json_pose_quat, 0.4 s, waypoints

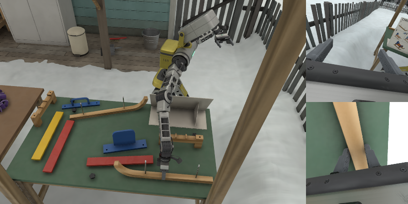R 182 -816 26, 8 -28 -96, 27 -92 29, 36. L 316 405 264, 59 -78 -19, -80 -60 -3, 110. Base. Camera 354 -1518 1318, -24 68 -69, 93 36 2
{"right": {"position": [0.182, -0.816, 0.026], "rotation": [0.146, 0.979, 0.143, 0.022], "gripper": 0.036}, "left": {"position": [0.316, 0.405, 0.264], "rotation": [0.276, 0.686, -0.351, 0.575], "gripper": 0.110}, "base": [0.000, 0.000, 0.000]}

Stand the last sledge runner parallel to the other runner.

{"right": {"position": [0.183, -0.818, 0.033], "rotation": [0.147, 0.978, 0.145, 0.022], "gripper": 0.000}, "left": {"position": [0.317, 0.404, 0.265]}}
